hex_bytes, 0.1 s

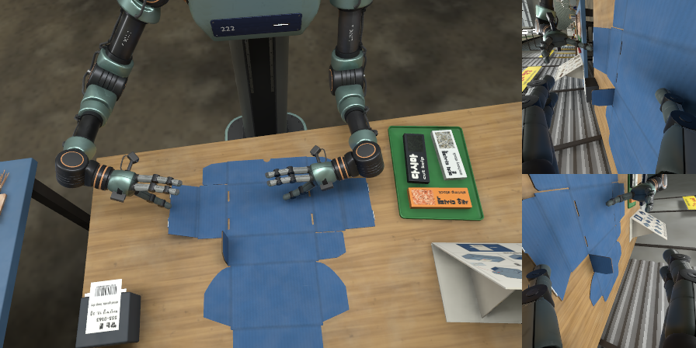R -269 791 333, 90 40 -15, 39 -92 -6, 126, tips 0 -83 143, 12 74 147, -12 74 147. L 10 842 371, -93 31 -18, 30 95 5, 126, tips 0 69 147, 12 -74 147, -12 -74 147. Base. Camera 922, -5 90 44, 100 5 0

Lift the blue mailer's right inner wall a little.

81286384B83D7FC80100080081380B800800800800800800800800800800800800000800800800800800800800800800800800800
